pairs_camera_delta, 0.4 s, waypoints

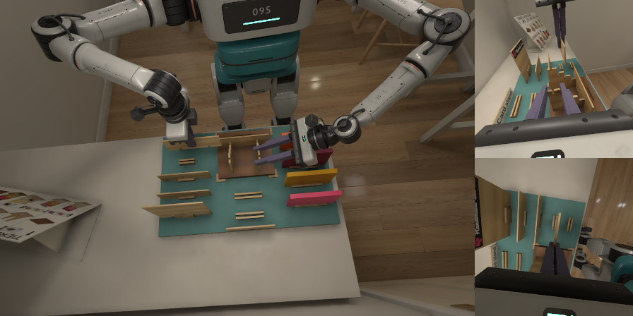R -138 -49 807, 8 37 93, -6 -92 38, 3. L 64 -8 812, -84 25 48, -6 -92 38, 33. Base. Camera 888, -8 -37 -93

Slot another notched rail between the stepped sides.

R: position x=+119 y=-29 z=-18 rotation rx=+0.1 ry=+0.2 rz=-0.1 grip=-3 | L: position x=+0 y=+0 z=+0 grip=-33 | base forward=+0 left=+0 turn_left=+0.0
